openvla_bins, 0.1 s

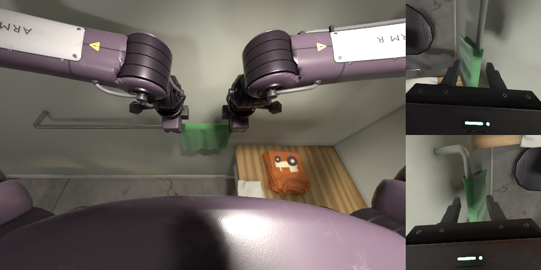R 101 -45 488, 0 23 97, 0 97 -23, 50. L -87 -43 488, 0 23 97, 0 -97 23, 50. Base. Head 0 58. Camera 1235, 0 -53 -85

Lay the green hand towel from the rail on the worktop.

129 126 133 122 128 128 116 130 126 133 122 129 127 116 128 128 128 128 128
